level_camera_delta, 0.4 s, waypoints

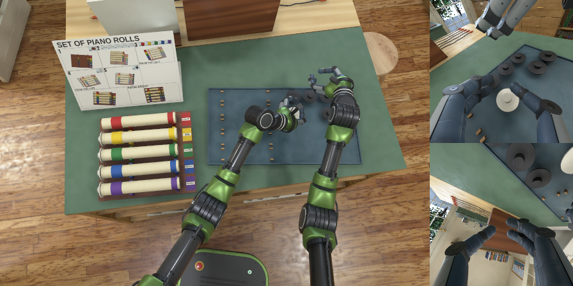R 370 1019 575, -34 60 73, -72 33 -61, 17, tips 0 -18 145, 12 17 147, -12 17 146. L 303 1083 481, 52 53 67, 67 23 -70, 28, tips 0 23 145, 12 -22 146, -12 -22 147. Base. Camera 1194, 0 95 30, 100 0 0

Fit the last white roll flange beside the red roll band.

R500500500500500500499t500500501i500500500m500500500 L510555499506498503499t500500500i500500500m500500500 B500500500
